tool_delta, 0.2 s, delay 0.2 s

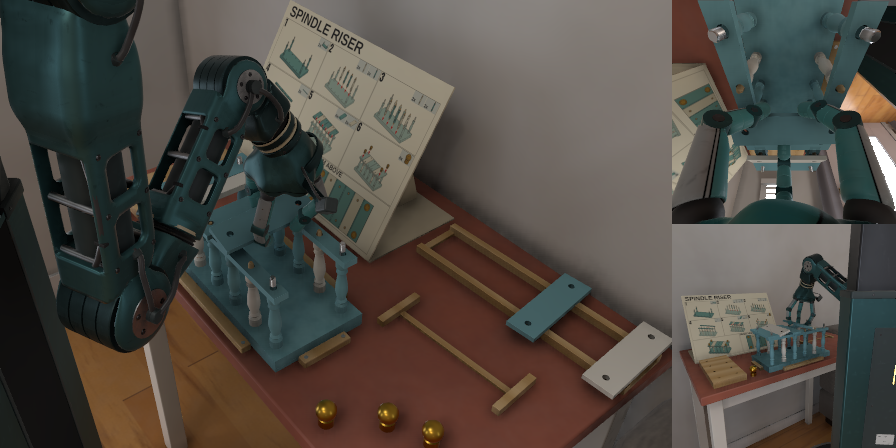R -74 614 780, -14 98 17, -98 -11 -15, 51, tips 0 -27 153, 24 14 154, -40 23 152. Base. Camera 763, 1 62 78, 100 -1 0

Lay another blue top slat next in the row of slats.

R500500503500501500485t500501499i497498499m505498499 B500500500
